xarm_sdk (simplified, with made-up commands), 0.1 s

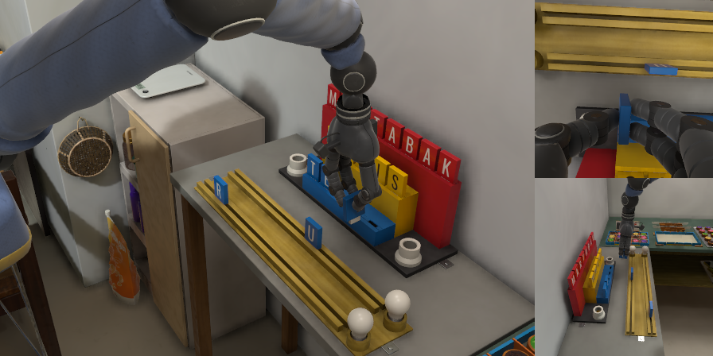R 603 -600 146, 8 -3 -100, 27 96 0, 7, tips 0 -15 176, 15 15 178, -15 15 178. Camera -241 -1166 841, 61 57 -54, 68 -73 0
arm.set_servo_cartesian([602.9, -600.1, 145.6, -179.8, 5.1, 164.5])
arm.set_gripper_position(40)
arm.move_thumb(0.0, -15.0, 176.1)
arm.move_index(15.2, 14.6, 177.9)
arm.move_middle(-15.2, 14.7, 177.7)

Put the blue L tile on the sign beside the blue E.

arm.set_servo_cartesian([624.0, -572.7, 148.4, -177.0, 6.4, 190.6])
arm.set_gripper_position(0)
arm.move_thumb(0.0, -7.0, 173.0)
arm.move_index(15.2, 8.2, 175.7)
arm.move_middle(-15.2, 8.8, 175.4)
